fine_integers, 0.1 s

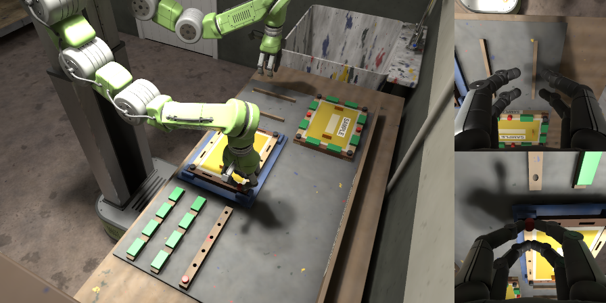R 582 -187 97, 0 14 -99, -100 0 0, 10, tips 18 -13 145, 18 13 146, -18 6 145, -18 -4 146. L 460 314 130, 0 1 -100, 0 100 1, 30, tips 18 23 146, 18 -23 146, -18 -23 147, -18 23 147. Base. Camera 801 -720 813, -31 62 -72, 89 45 0
58229,-18729,9704,-21489,21489,1406,994,1833,-1344,14539,1842,1250,14586,-1842,588,14545,-1842,-359,14573,45963,31359,13029,54,31408,79,2966,1821,2315,14637,1842,-2251,14648,-1842,-2263,14654,-1842,2267,14656,0,0,0

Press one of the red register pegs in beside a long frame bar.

58459,-13594,9726,-21464,21445,1475,0,1831,678,13530,1842,-1853,12783,-1842,-2335,12724,-1842,2645,12568,45967,31375,13021,51,31388,59,3006,1821,2393,14670,1842,-2309,14614,-1842,-2224,14656,-1842,2226,14657,-16,-2,1
